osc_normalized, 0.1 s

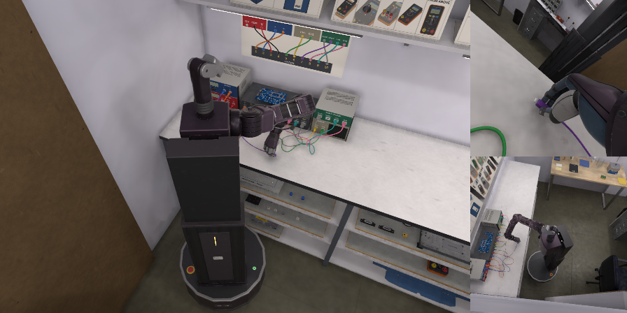R 303 -298 829, -8 1 -100, -89 45 7, 7, tips 13 29 104, 19 49 105, 4 49 106, -11 43 102, -23 45 91. Base. Camera -827 -121 2125, 65 1 -76, -1 -100 -3

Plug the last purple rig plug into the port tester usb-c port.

[0.049, -0.063, 0.081, 0.022, -0.180, 0.084, 1.00, 0.000, 0.000, 0.000, 0.000, 0.000, 0.000, 0.000, 0.000, 0.000, 0.000, 0.000, 0.000, 0.000, 0.000, 0.000, 0.000, 0.000, 0.000]
